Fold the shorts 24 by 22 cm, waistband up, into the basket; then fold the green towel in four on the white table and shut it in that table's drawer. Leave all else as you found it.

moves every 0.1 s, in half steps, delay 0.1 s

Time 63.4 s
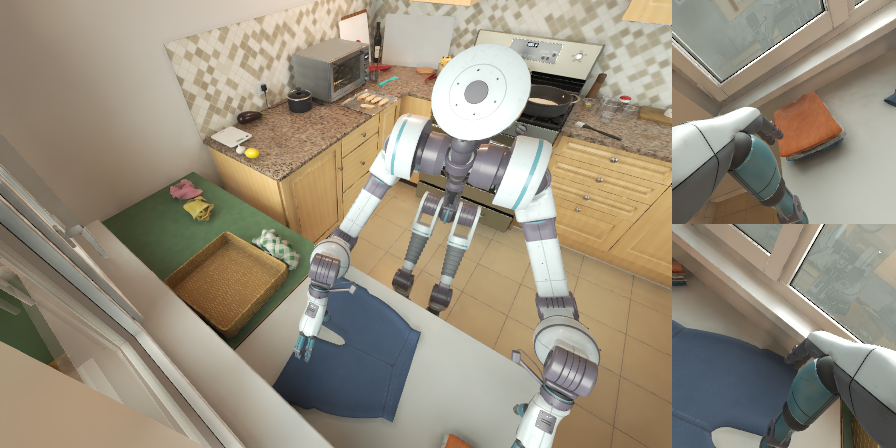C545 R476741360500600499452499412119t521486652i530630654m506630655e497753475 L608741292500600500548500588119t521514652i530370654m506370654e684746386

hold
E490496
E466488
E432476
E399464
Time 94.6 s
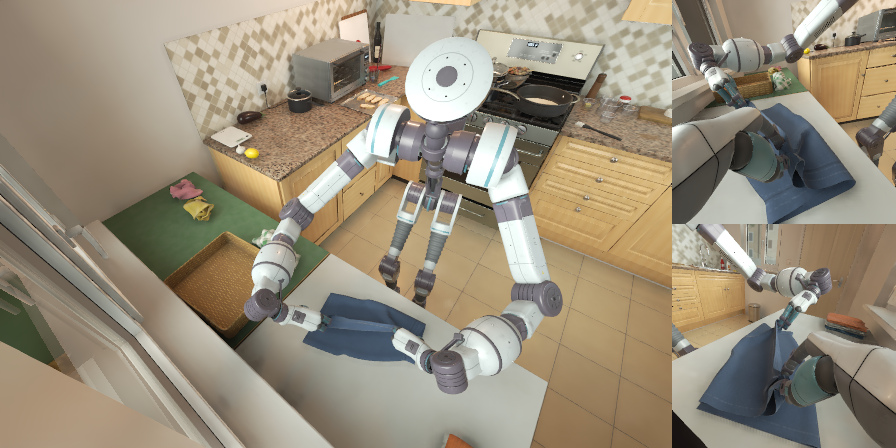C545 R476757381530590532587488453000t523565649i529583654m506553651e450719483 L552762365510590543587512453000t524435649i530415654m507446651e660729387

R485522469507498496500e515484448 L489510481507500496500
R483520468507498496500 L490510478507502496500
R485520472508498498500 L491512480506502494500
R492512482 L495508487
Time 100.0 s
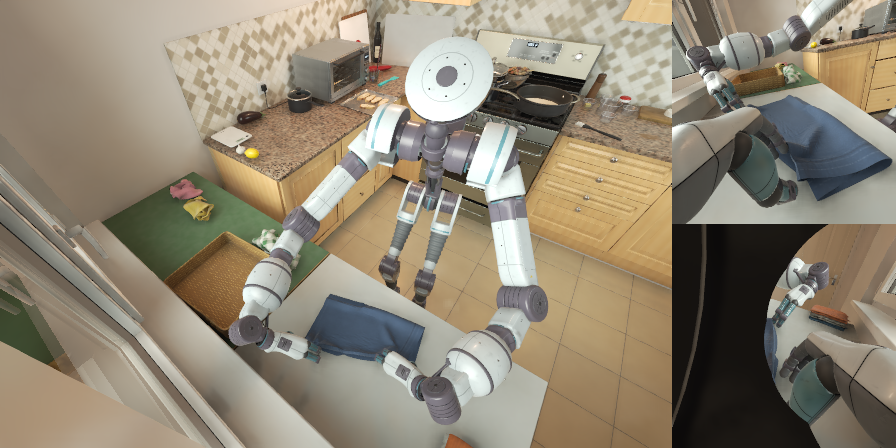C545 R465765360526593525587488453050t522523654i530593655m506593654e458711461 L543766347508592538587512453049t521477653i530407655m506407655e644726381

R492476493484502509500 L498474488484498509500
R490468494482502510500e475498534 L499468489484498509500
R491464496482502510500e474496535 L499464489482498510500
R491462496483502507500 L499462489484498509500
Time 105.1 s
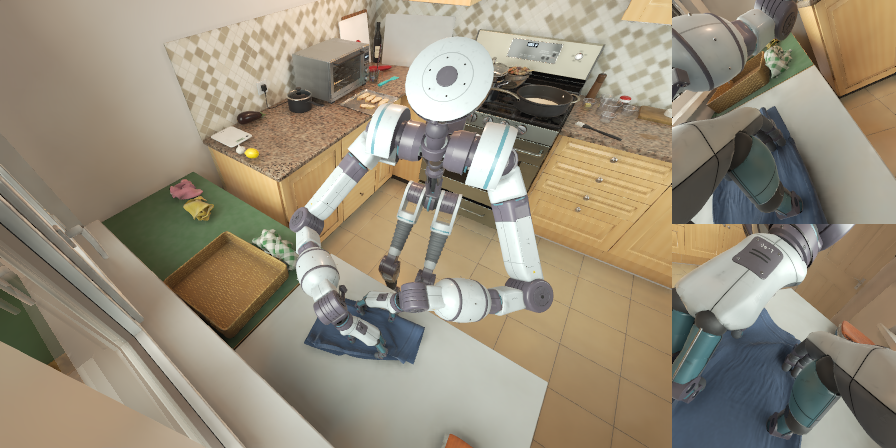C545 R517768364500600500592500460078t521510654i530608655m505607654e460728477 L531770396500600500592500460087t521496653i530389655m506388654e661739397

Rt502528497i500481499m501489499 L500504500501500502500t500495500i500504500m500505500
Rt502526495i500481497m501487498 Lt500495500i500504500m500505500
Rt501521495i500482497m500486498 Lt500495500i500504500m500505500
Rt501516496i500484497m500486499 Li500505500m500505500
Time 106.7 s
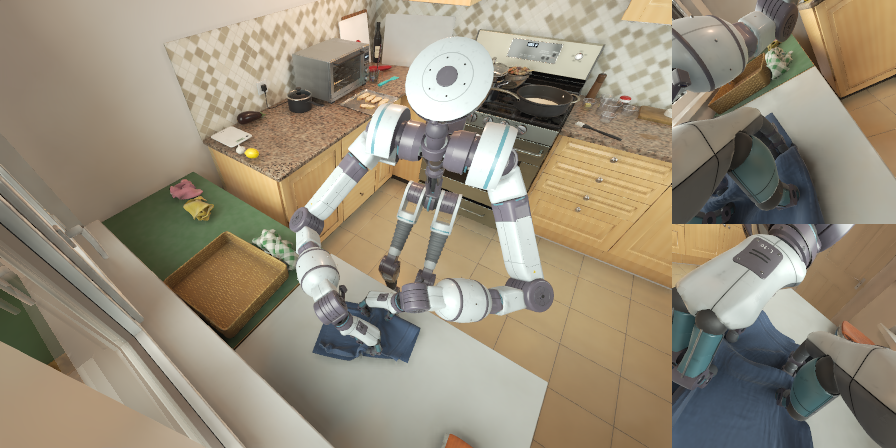C545 R517768364500600500592500460004t524549650i530573653m506574653e460728477 L530770396498600500592502461052t521482653i529408655m506411654e662739397

Ri499486495 Lt500495500i500506500m500505500
Rt501518493i499485495m500492497 Lt500495500i500506500m500505500
Rt501519493m500491497 Lt501494500i500507500m500505500
Li501507500m500505500
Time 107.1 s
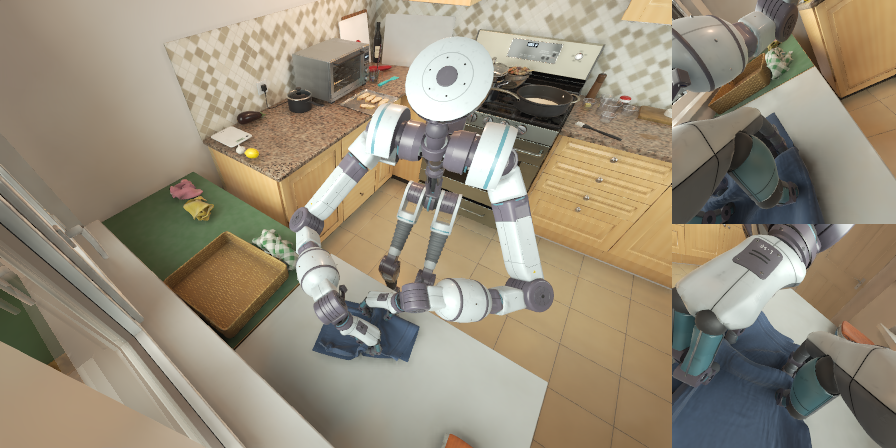C545 R517768364500600500592500460003t524549650i530572653m506573654e460728477 L530770396498600500592502461043t521479653i529414655m506416654e662739397

Ri499484494 Lt500494500i501507500m500505500
Rt501520492 Lt500494500i500507499m500505500
Lt500494500i500507499m500505500
Lt500494500i500507500m500505500
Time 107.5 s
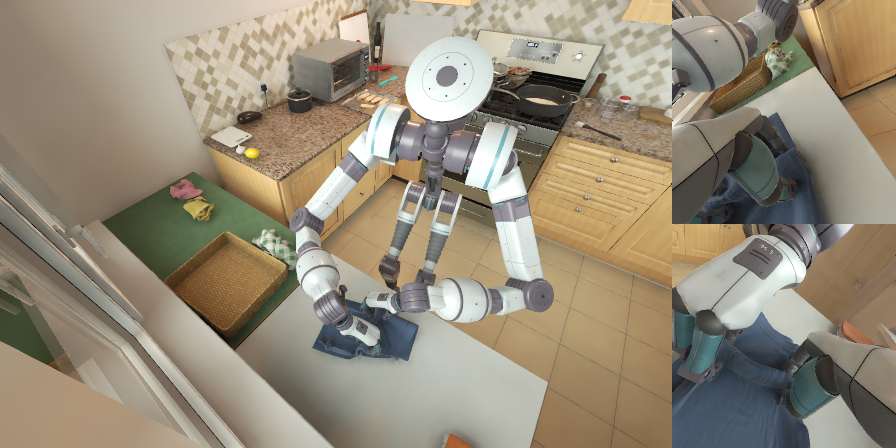C545 R517768364500600500592500460003t523549651i529572654m505572654e460728477 L530770396498600501592502461032t521474653i530422655m506422655e662739397

Lt500493500m500505500
Lt500493500i500506500m500505500
Lt501492500i500507500m500506500
Rm501491496 Lt501492499i500507499m500506499
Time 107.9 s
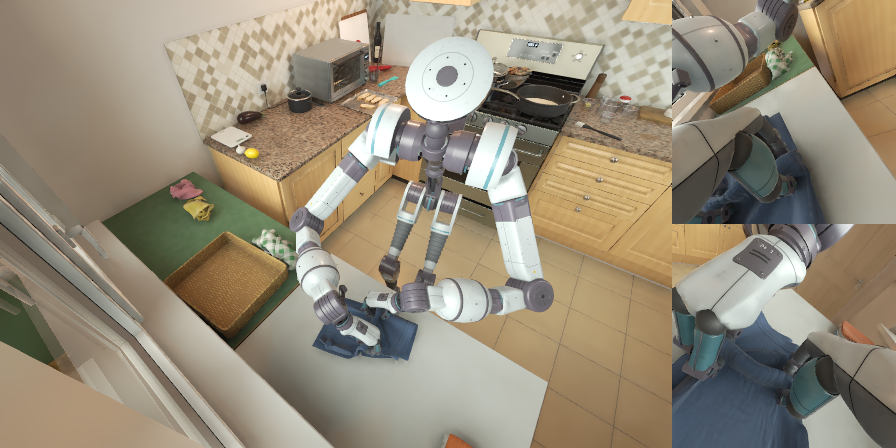C545 R517768364500600500592500460003t523549651i529572654m505572654e460728477 L530769396498600500592502461021t521469654i530428655m506427655e662739397

Lt501492499i500508499m500506499
Lt500492499i500508498m500506499
Lt501498500m500505500
Li500502500m500505500
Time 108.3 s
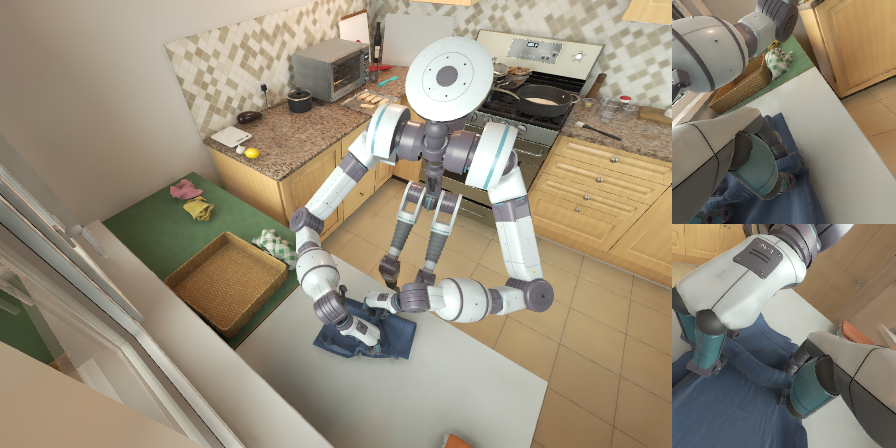C545 R517768364500600500592500460003t523548651i529572654m506571654e460728477 L530769396498600500592502461010t521464654i530435655m506433655e662739397

Lm500506500
Lt502486497i499507498m500504498
Lt503474493i499515494m501507496
Lt504465489i498521491m501510494
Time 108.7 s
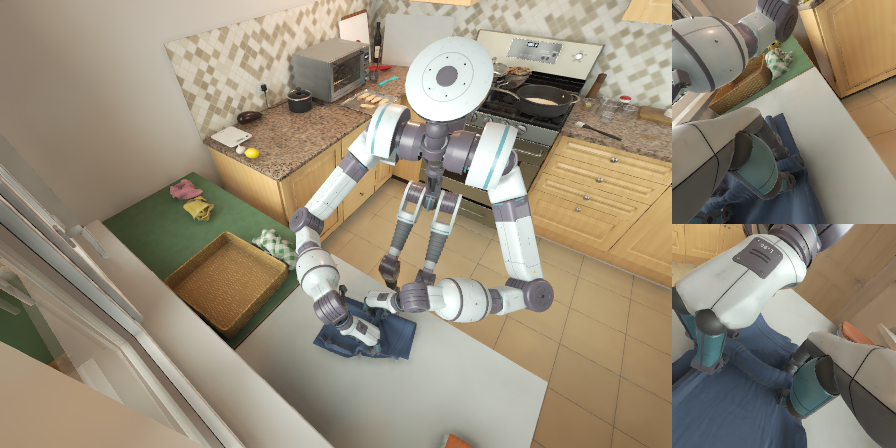C545 R517768364500600500592500460003t523548651i529572654m506571654e460728477 L530769396498600500592502460008t520464654i530437655m505436655e662739397

hold
Lt504468489
Lt504467488
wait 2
R497504499 L502504499m502511494
R497502499 L502502499
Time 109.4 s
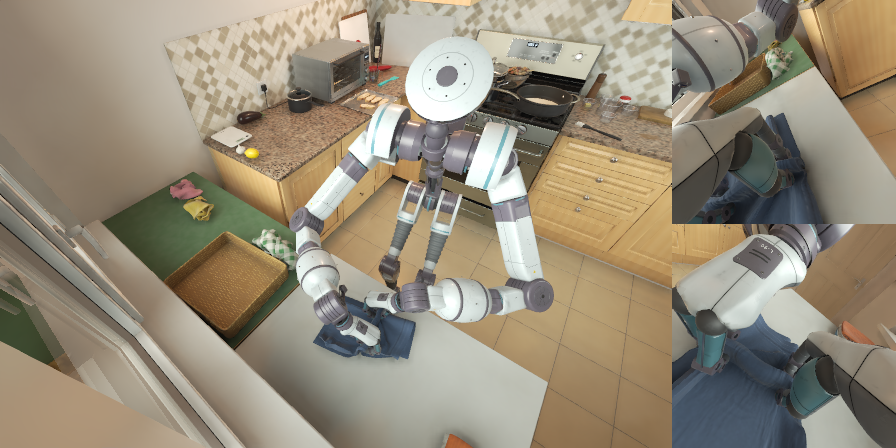C545 R517768364500600500592500460003t523548651i529572654m506571654e460728477 L530769396498600500592502461003t520461654i532439655m505436655e662739397

R499500498 L500500500
R499498498 L500496500
R500494500 L500494500
R500492500 L500492500
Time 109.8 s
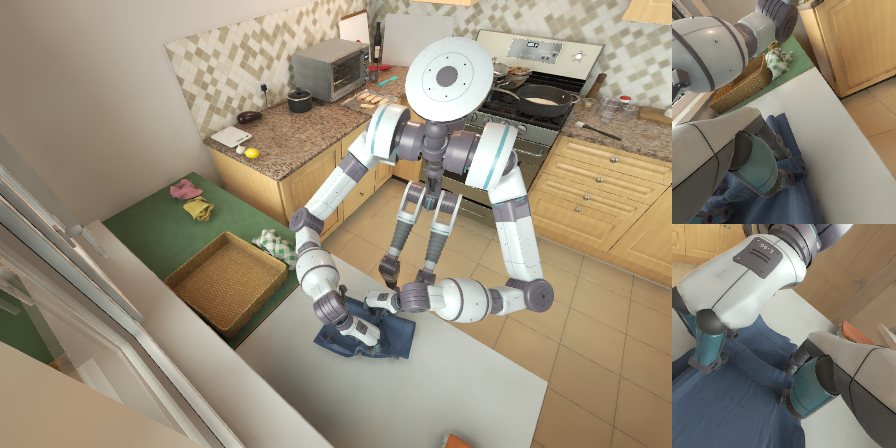C545 R517768364500600500592500460003t523549651i529572654m506571654e460727477 L531769396498600500592502461003t520461654i532439655m507436655e662739397

R500488500 L500488500
R500486500 L500484500
R500482500 L500482500
R500480500 L500480500
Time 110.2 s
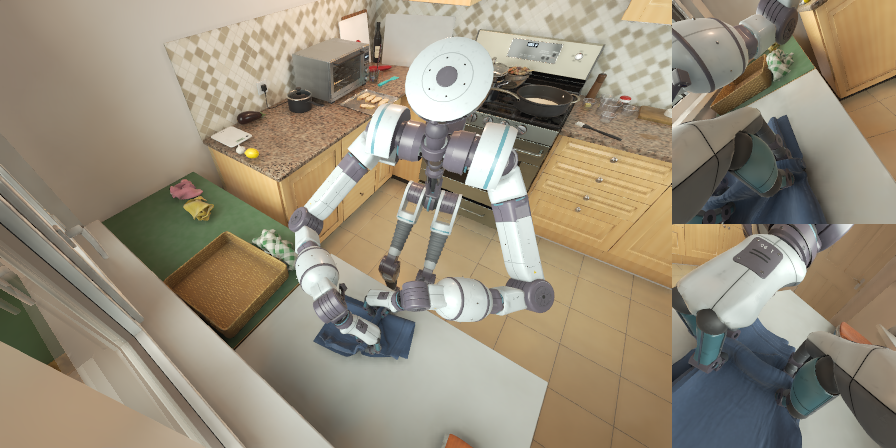C545 R517765364500600500592500460002t523549651i529572654m506571654e459727477 L531766396498600500592502460003t520461654i532439654m507436655e662738396

R500476500t501521492 L500476500
R500474500 L500472500
R499470498 L500470500
R499468498i500483494 L500468500502500499500
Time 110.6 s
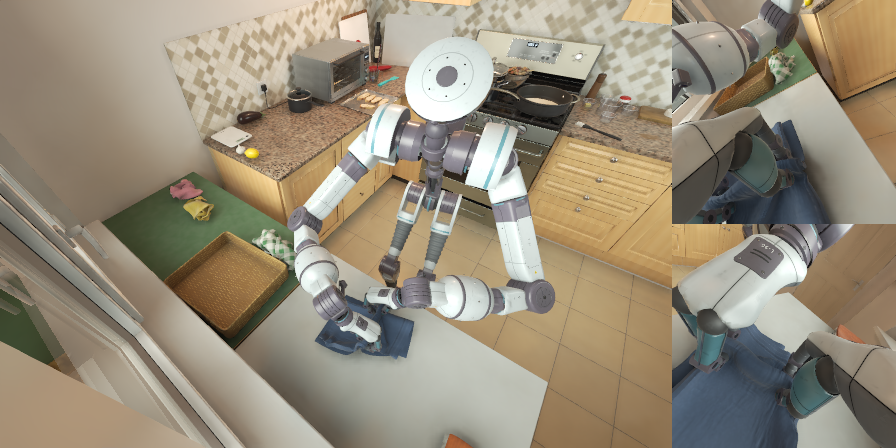C545 R517760364500600500592500460002t523549651i529572654m506571654e458725476 L531761395498600500592502461003t520461654i532439654m507436655e661737395

R500466500 L500466500
R500464500e489482492 L501464502
R500462500i500483493 L499462503
R498468501 L498470501
